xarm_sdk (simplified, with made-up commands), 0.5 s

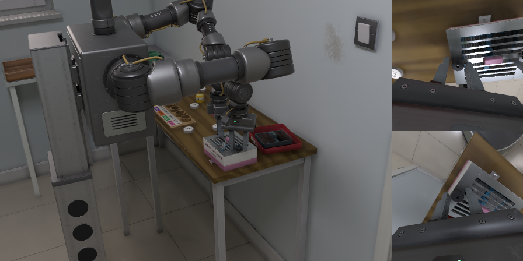R 444 -50 855, 0 0 -100, -77 64 0, 35. L 433 91 856, 0 0 -100, -27 -96 0, 34. Base. Camera -133 -1324 1592, 29 86 -43, 94 -34 -5
right.set_servo_cartesian([443.8, -49.6, 854.6, 179.9, 0.1, -129.5])
right.set_gripper_position(267)
left.set_servo_cartesian([432.7, 90.7, 855.8, 179.9, 0.1, -15.8])
left.set_gripper_position(264)
base.move(0.0, 0.0, 0.0)

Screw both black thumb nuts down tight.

right.set_servo_cartesian([443.8, -49.2, 855.4, 179.9, 0.1, -65.5])
right.set_gripper_position(271)
left.set_servo_cartesian([432.5, 90.6, 855.6, 180.1, 0.1, 48.0])
base.move(0.2, 0.0, 0.0)
